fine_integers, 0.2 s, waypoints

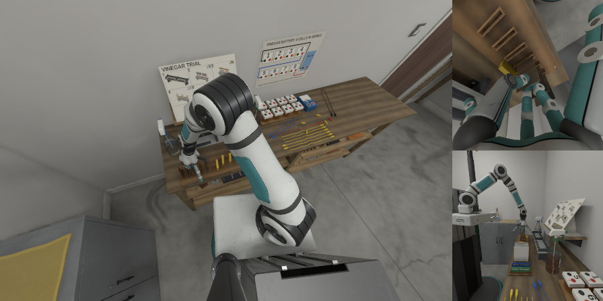R 416 356 94, -4 15 -99, -25 96 15, 1, tips 0 -8 147, 113 -36 129, 7 7 151, -6 6 151, -111 -36 131. Base. Head -5 58. Camera 10 183 891, 52 -5 -85, -9 -100 0
41595,35564,9359,3956,-30832,-2346,146,0,-810,14731,11287,-3629,12885,662,652,15092,-621,624,15119,-11053,-3573,13142,0,0,0,-881,10159

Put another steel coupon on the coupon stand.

41628,35428,9788,3954,-30829,-2343,0,0,288,13924,10781,-3479,13343,-241,-365,13968,281,-348,13952,-10700,-3524,13394,1,-1,0,-874,10157
